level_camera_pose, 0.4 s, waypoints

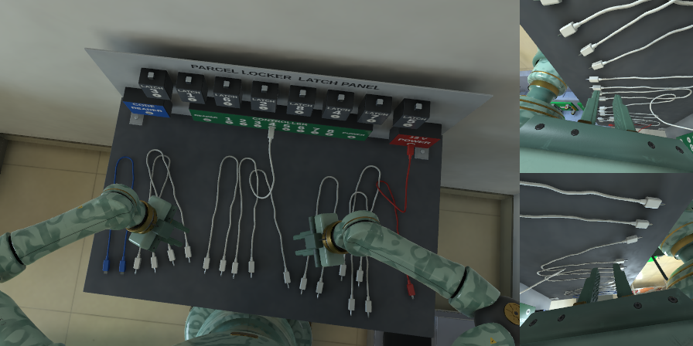R 92 1094 57, -52 85 -6, 12 0 -99, 25. L -193 1094 78, 47 85 -22, 44 -2 90, 25. Base. Camera 1203, 0 98 21, 100 0 0
R523773264448585494512500401025 L452773270547585478544498590025 B500500500

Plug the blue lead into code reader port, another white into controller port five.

R519779251461585465566499425025 L427779259527585455586500552025
